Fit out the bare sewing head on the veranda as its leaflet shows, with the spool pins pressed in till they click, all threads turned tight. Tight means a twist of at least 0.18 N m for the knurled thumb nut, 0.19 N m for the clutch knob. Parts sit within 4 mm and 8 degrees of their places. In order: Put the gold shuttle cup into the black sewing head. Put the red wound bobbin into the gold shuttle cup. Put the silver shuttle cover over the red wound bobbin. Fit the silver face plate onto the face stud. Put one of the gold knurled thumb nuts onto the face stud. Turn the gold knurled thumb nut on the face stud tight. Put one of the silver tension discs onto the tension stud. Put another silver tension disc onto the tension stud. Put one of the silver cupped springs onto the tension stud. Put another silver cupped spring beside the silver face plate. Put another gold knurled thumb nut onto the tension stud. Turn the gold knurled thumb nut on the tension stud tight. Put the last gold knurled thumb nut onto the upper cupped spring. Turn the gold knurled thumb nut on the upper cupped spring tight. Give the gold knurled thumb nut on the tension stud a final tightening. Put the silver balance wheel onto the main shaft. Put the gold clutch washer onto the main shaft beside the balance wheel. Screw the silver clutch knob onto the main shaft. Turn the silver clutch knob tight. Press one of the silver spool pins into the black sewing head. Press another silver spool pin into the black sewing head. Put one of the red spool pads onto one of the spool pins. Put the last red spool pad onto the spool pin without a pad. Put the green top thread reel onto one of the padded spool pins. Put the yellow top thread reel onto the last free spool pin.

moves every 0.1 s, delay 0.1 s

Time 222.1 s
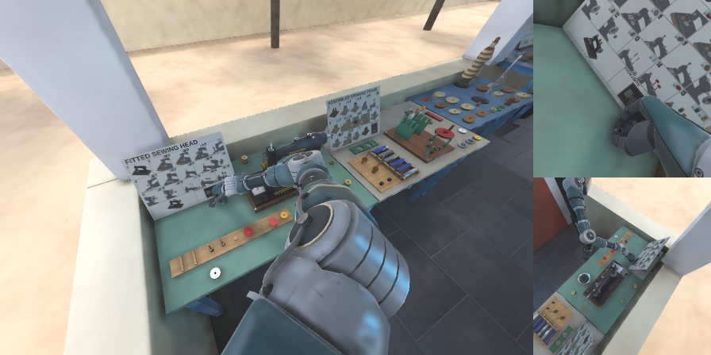C551 R448696367501600499423501564011t515532625i524558626m506558625r490540566l478538560e532599331 E443550

Rt500504498i499498499m500498499r500500497l501501497
R500495498t500505499i500497499m500497499r500500497
R501484499t500505499l500500498
R503470500500502500500t500506499i500496499r500500497l500500498
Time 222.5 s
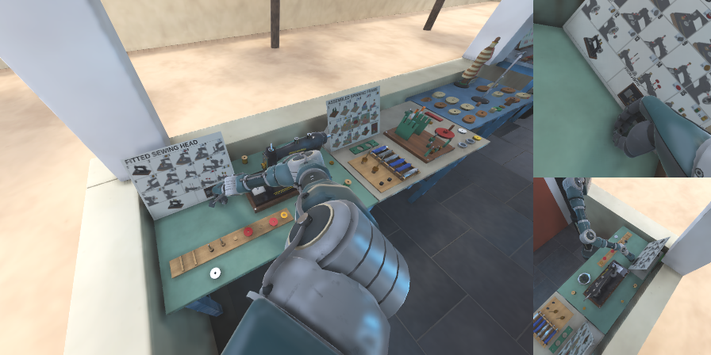C551 R448695366501600499423501564008t516534624i523558625m506557625r490540562l479540556e532599331 E443550

R508457502500507500500t500507498i499496499m500496499l500501498
R514450503500512500500t500508498r500501497l501501498
R521449505500517500500t500509497i499495499m500495498l500501498
R525450507500521500500t500510497r500501498l500501498
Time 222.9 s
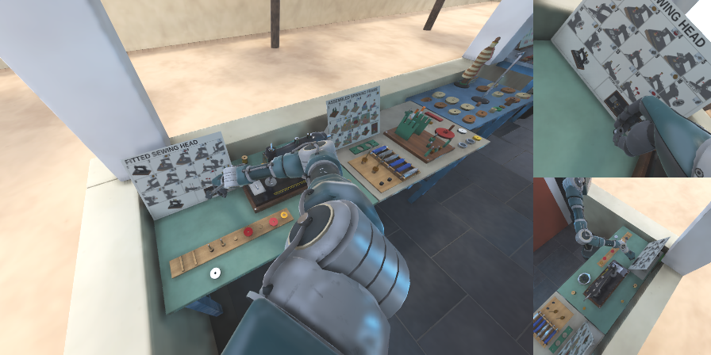C551 R452677368500600500432501573007t516535624i524557625m506557625r490541559l479541554e543588335 E443550

R529452509500524500500r500501498l500501498
R532454510500526500500i499495498
R533456510499527499500
R534457511499527499500t500509497r499501499
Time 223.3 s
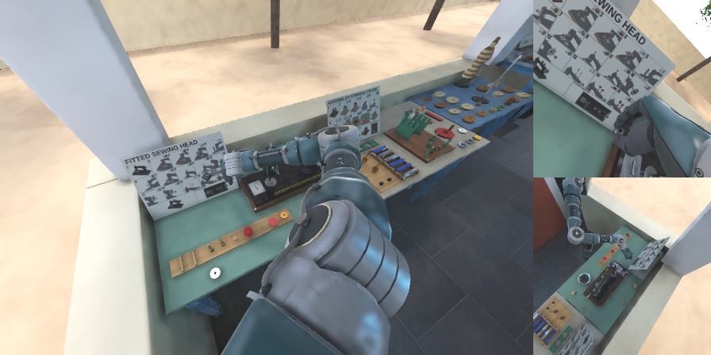C551 R463660372500600500457500590007t515535624i524556626m506557625r490542557l478542551e551579336 E443550

R534457512500527500500
R535457513500526500500
R535457513499525499500
R536458513499524499500
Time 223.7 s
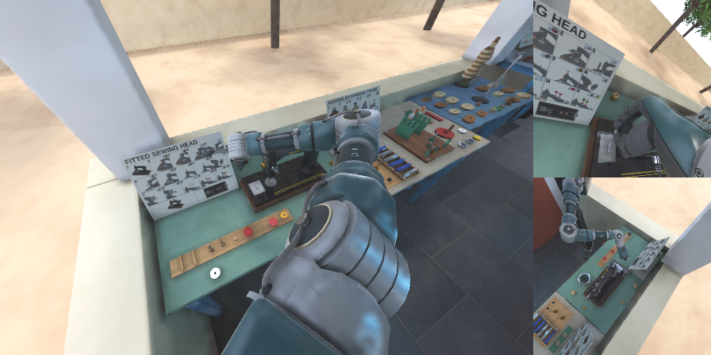C551 R477642378499600500494500600007t515535624i524556625m506557625r490542556l478542551e558569336 E443550

R536459513500523500500
R537460514500522500500
R538461515499522499500
R536467514499521499500
